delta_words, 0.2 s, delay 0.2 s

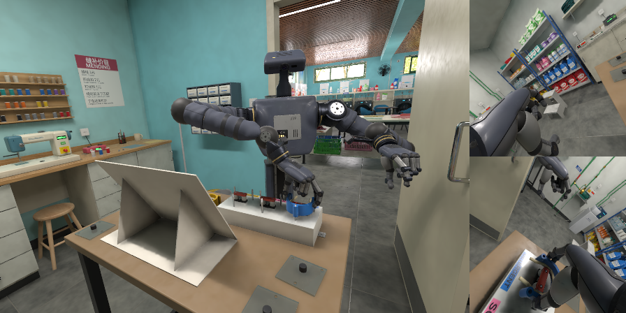R 186 310 619, -1 100 -2, 85 0 -53, 77, tips 15 -3 125, 23 91 127, 6 89 125, -10 43 56, -22 42 51. L 450 263 575, -7 89 -46, 12 46 88, 41, tips 15 -8 117, 15 -85 119, 6 -43 74, -10 -40 66, -21 -39 59. Base. Camera 415, -2 25 97, 100 7 0

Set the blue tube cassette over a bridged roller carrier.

R down 3 close 15t499512502i500499500m500487498r500499500l501500500 L right 0 open 1t500500500i500500500m500500499r500500500l500500500 B500500500
